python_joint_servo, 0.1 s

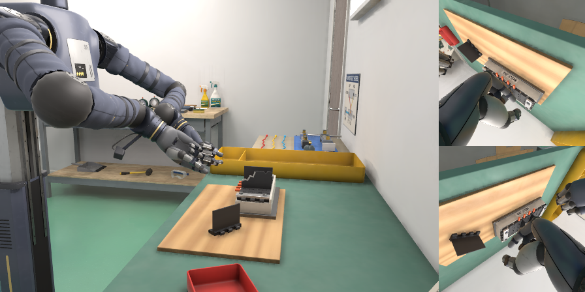R joints 62 41 -100 128 2 -79 -17, 484 -130 142, 84 -44 -32, 20 80 -57, 6, tips 15 31 124, 15 62 125, 6 44 74, -9 40 66, -21 39 60. L joints 55 40 -94 122 -1 -68 -24, 502 104 115, 89 32 -33, -10 83 54, 6, tips 15 -32 124, 16 -62 125, 6 -44 74, -10 -40 66, -22 -39 59. Torso joints 814. Base. Camera 630 -1007 373, -11 97 -19, 99 12 1
right.servo_j([1.084, 0.722, -1.740, 2.242, 0.034, -1.375, -0.303])
right.gripper.move(0.006)
right.move_thumb(0.015, 0.031, 0.124)
right.move_index(0.015, 0.062, 0.125)
right.move_middle(0.006, 0.044, 0.074)
right.move_ring(-0.009, 0.040, 0.066)
right.move_little(-0.021, 0.039, 0.060)
left.servo_j([0.957, 0.707, -1.644, 2.134, -0.022, -1.180, -0.421])
left.gripper.move(0.006)
left.move_thumb(0.015, -0.032, 0.124)
left.move_index(0.016, -0.062, 0.125)
left.move_middle(0.006, -0.044, 0.074)
left.move_ring(-0.010, -0.040, 0.066)
left.move_little(-0.022, -0.039, 0.059)
torso.move(0.814)
base.move(0.000, 0.000, 0.000)

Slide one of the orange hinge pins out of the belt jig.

right.servo_j([1.117, 0.711, -1.823, 2.238, 0.001, -1.343, -0.390])
right.gripper.move(0.007)
right.move_index(0.016, 0.062, 0.125)
right.move_middle(0.006, 0.043, 0.074)
right.move_ring(-0.010, 0.040, 0.067)
right.move_little(-0.021, 0.039, 0.059)
left.servo_j([0.977, 0.564, -1.721, 2.017, -0.044, -1.170, -0.513])
left.gripper.move(0.007)
left.move_thumb(0.015, -0.031, 0.125)
left.move_index(0.015, -0.062, 0.126)
